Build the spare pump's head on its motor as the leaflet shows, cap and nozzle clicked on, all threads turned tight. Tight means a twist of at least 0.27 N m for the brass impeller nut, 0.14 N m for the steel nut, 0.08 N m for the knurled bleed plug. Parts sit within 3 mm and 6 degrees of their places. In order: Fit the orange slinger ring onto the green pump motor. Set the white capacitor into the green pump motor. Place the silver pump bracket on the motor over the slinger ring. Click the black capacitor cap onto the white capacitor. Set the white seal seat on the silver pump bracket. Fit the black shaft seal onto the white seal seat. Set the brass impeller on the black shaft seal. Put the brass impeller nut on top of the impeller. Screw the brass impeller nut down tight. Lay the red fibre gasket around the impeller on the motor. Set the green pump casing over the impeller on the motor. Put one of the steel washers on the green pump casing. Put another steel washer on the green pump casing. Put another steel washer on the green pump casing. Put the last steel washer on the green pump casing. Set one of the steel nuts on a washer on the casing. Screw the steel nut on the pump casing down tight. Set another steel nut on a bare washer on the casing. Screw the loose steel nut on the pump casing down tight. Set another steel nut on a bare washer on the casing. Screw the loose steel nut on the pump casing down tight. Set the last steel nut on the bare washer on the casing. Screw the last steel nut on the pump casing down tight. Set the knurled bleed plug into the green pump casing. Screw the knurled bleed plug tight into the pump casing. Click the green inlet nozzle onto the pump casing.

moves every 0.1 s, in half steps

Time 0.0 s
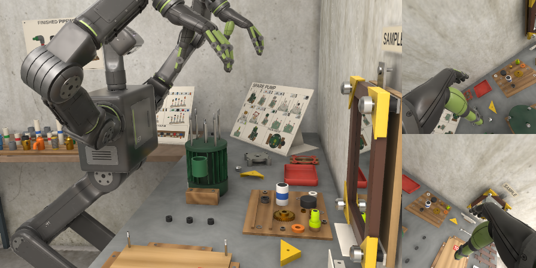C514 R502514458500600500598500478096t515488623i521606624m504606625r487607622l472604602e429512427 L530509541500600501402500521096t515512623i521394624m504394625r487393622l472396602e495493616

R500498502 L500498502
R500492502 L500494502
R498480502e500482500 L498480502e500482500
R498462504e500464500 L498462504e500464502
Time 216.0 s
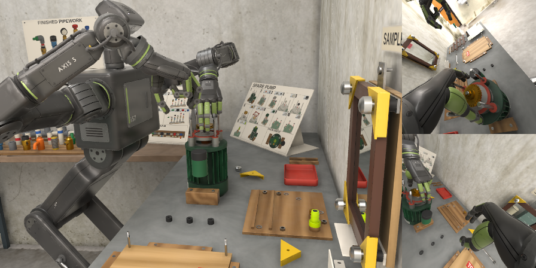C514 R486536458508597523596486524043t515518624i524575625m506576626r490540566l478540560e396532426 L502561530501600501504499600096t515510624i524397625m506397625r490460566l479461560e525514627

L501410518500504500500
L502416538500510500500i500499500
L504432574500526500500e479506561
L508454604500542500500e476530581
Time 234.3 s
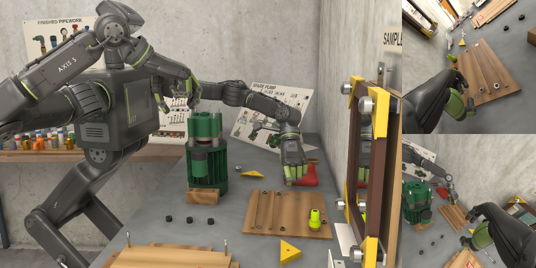C514 R486536458508597523596486524043t515518624i524575625m506576626r490540566l479539560e396532426 L563611514499600500509500600014t517474606i518432608m506456574r490460566l479461560e530551602

hold
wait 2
L498498502
hold
hold
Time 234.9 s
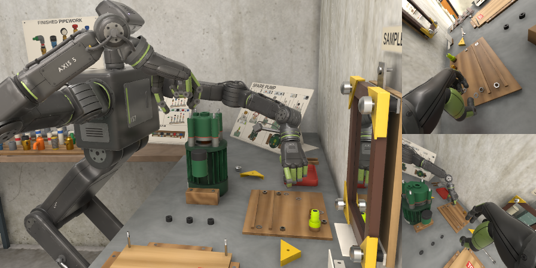C514 R486536458508597523596486524043t515518624i524575625m506576626r490540566l479539560e396532426 L563612514500600500509500600014t517474606i518432608m506456574r490460566l479461560e530552601

L498508502
L498520502e500504492
L498528500
L500528500
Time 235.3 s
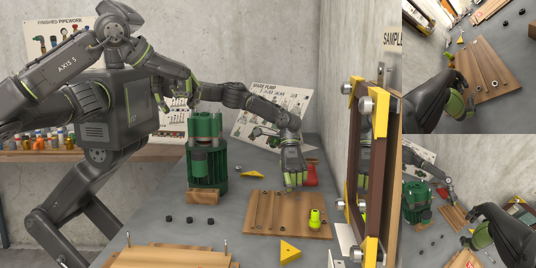C514 R486536458508597523596486524043t515518624i524575625m506576626r490540566l479539560e396531426 L563617513500600500509500600014t517474606i518432608m506456574r490460566l479461560e530553601

L498528502
L498518502
L500510502
hold
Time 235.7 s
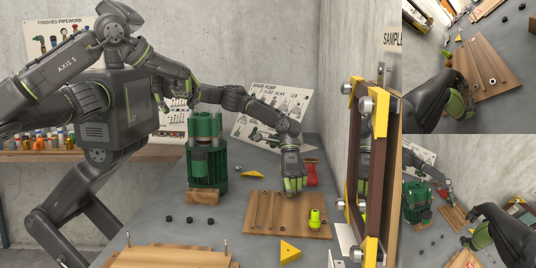C514 R485536458508597523596486524043t515518624i524575625m506576626r490540566l479539560e396532426 L563620513500600500509500600014t517474606i518433607m506456574r490460566l479461560e529556600

hold
Lt501496501i500504501
hold
Li500504501
Lt500497500i500504500
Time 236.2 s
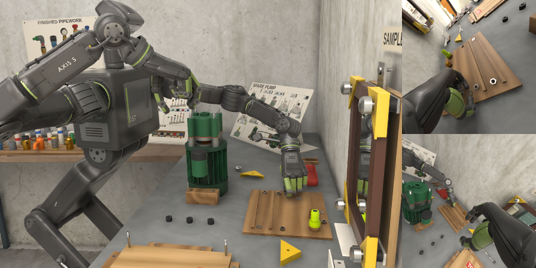C514 R486536458508597523596486524043t515518624i524575625m506576626r490540566l479539560e396531426 L563620513500600500509500600009t518471606i518436607m506457574r490460566l479461560e529556599

Li500505500
Lt500498500
Lt500497500i500504501
Lt500497500i500504501
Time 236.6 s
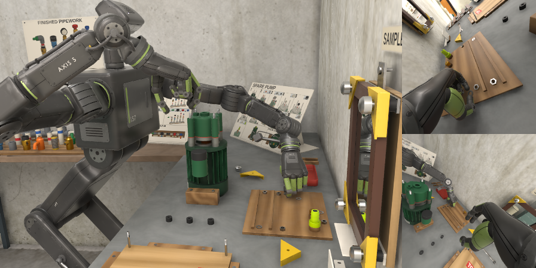C514 R486536458508597523596486524043t515518624i524575625m506576626r490540566l479539560e396531426 L563620513500600500509500600004t518468606i518441607m506457574r490460566l479461560e529556599

Lt500497500i500504500
Lt500499500i500501500
Lt500499499i500502499r500500499l500500499
Lt501497498i501503498m500500497r500500497l500500497
hold
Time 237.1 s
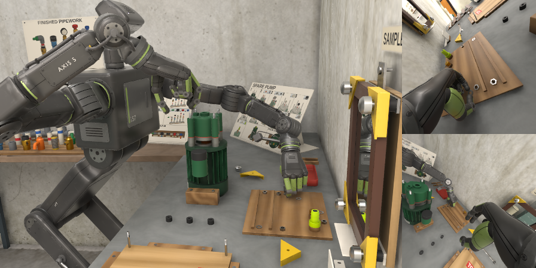C514 R486536458508597523596486524043t515518624i524575625m506576626r490540566l479539560e396531426 L563620513500600500509500600002t518467606i518441607m506456572r490460564l479461558e529556599

Li501504499m500500497r500500497
Lm500500497r500500497l501499498
Lt500497499m500500497l501499498
Lm500500497r500500497l501499498
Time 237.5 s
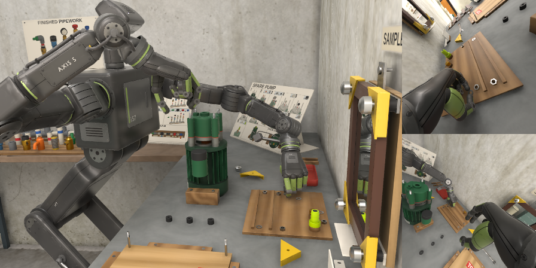C514 R486536458508597523596486524043t515518624i524575625m506576626r490540566l479539560e396531426 L563620513500600500509500600002t518467606i519442608m506456569r490460561l479460555e529556599

L496502506m500500497r500500497l500500498
L496496506
L498488504m500500497r500499498l500499498
L500478502
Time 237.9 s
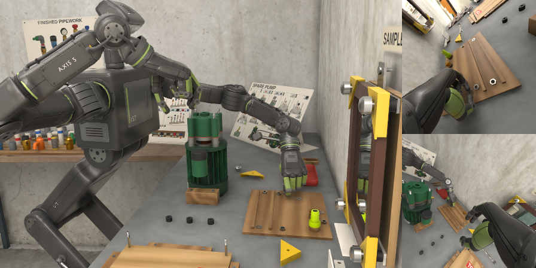C514 R486536458508597523596486524043t515518624i524575625m506576626r490540566l479539560e396532426 L563619513500600500509500600002t518467607i519442608m506456565r490459558l479459553e529555600

L498468502
L490448503500500498500m500499499r500499499
L482426503
L468404506500500496500e508438534
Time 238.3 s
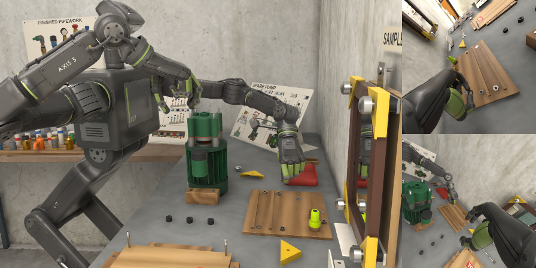C514 R486536458508597523596486524043t515518624i524575625m506576626r490540566l479539560e396532426 L561609513501600500509500600003t518467607i519442608m506456564r490458558l479459552e531550603

L454394507500502494500e506430536
Re498496502 L446388507500502492500e502428536
L446390507500502492500e498430530
L446390507500502492500
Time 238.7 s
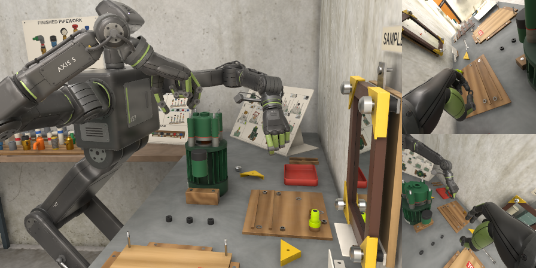C514 R485536458508597523596486524043t515518624i524575625m506576626r490540566l479539560e395531426 L551586515507600500510499600003t518467607i519442608m506455564r490458557l479459552e531534611

L446388505499502490500
L446388505499500490500
L444390507499500490500e485430513
L436396509499502490500
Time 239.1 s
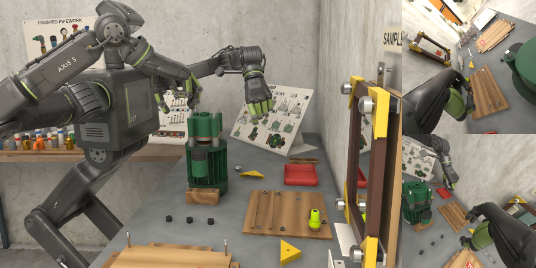C514 R486536458508597523596486524043t515518624i524575625m506576626r490540566l479539560e396531426 L540562516515599499510499599003t518467607i519442608m506455564r490458557l479459552e529520615

L424410510499502490500
L406440511499502490500
L392470512500502492500e482454507
L398492512500502494500e484462503
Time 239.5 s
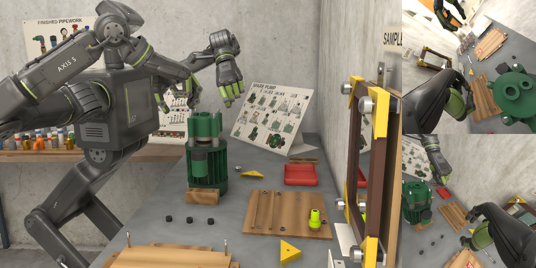C514 R486536458508597523596486524043t515518624i524575625m506576626r490540566l479539560e396531426 L518549518524597498511499599003t518467607i519442608m506455564r490458557l479459552e525509617

L420502508500500496500e490472497
L450514507e496488494
L478518503
L494514502
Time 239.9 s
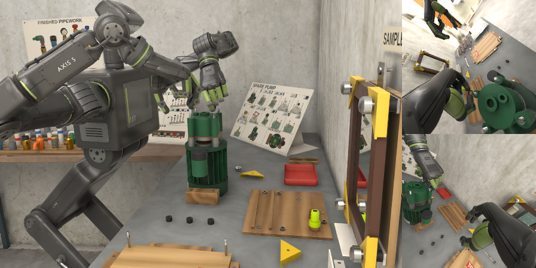C514 R485536458508597523596486524043t515518624i524575625m506576626r490540566l479539560e396531426 L509552519525597498511499599003t518467607i519442608m506455564r490458557l479459552e524505616

L498504502
hold
hold
hold
L498500504498502500500
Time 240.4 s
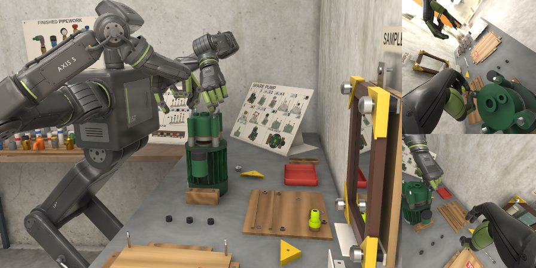C514 R485536458508597523596486524043t515518624i524575625m506576626r490540566l479539560e396531426 L509552519525597498511499599003t518467607i519442608m506455564r490458557l479459552e524505616

L498502502
L498504502
L498504502
L500502502
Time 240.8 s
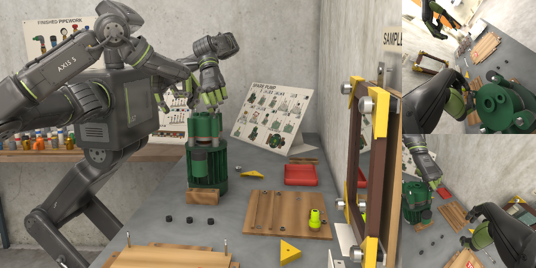C514 R486536458508597523596486524043t515518624i524575625m506576626r490540566l479539560e396531426 L509553519525597497512500599003t518467607i519442608m506455564r490458557l479459552e524506617

L502500502
L504498502
hold
L502498504
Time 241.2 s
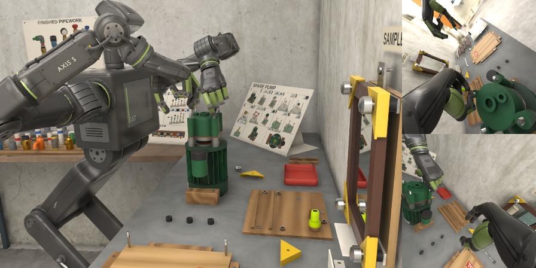C514 R486536458508597523596486524043t515518624i524575625m506576626r490540566l479539560e396531426 L510553518525597497512500599003t518467607i519442608m506455564r490458557l479459552e524507617

hold
L500500502500500502500
L500500502500500504500
hold
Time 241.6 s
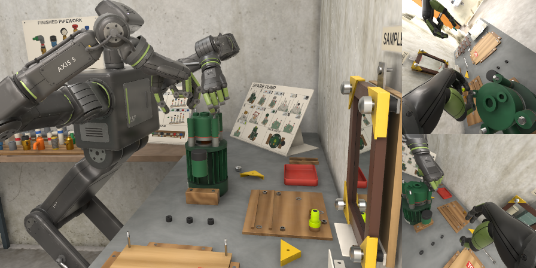C514 R485536458508597523596486524043t515518624i524575625m506576626r490540566l479539560e396531426 L510553518523597498512500599003t518467607i519442608m506455564r490458557l479459552e524507617

hold
L500498502500500504500
L500498502500500508500
L500500502501500512500
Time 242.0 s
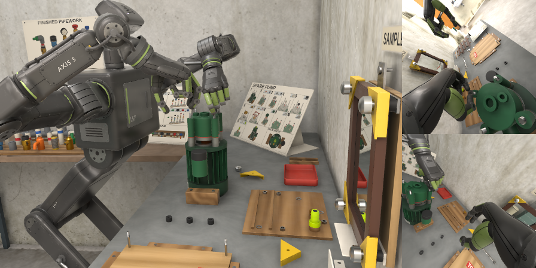C514 R485536458508597523596486524043t515518624i524575625m506576626r490540566l479539560e396531426 L510554518519598498512500599003t518467607i519442608m506455564r490458557l479459552e525508617

L500500502501500514500
L500502502503500518500
L500502502503500520500
hold
